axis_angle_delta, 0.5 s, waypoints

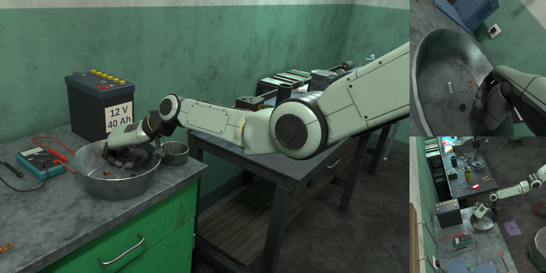R 648 533 873, 31 9 -95, 21 97 15, 0, tips 22 42 128, 25 65 130, 8 52 78, -14 50 70. Camera -178 414 1368, 90 -11 -43, -9 -99 7

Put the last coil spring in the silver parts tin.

position: 0.7 -1.4 6.5; rotation: 0.90 -0.21 -0.37 16.1; thumb: 0.1 0.5 -0.2; index: 0.1 -0.5 -0.3; middle: 0.0 0.1 -0.3; ring: 0.0 0.2 -0.3
